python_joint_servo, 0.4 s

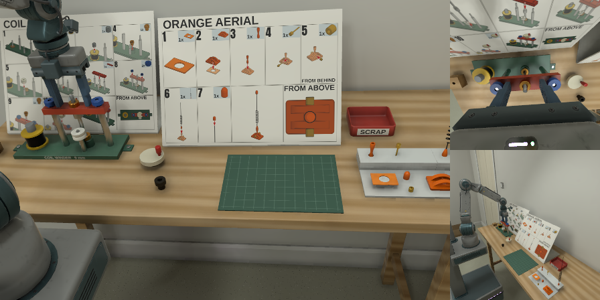R joints 109 -18 100 122 21 56 -22, 432 2 137, 1 -1 -100, 1 -100 1, 60. Torso joints 375. Camera -341 -481 572, 79 15 -59, 12 -99 -9
arm.servo_j([1.910, -0.314, 1.739, 2.136, 0.371, 0.975, -0.382])
arm.gripper.move(0.060)
torso.move(0.375)

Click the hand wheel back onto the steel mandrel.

arm.servo_j([1.817, -0.275, 1.647, 2.099, 0.315, 1.035, -0.338])
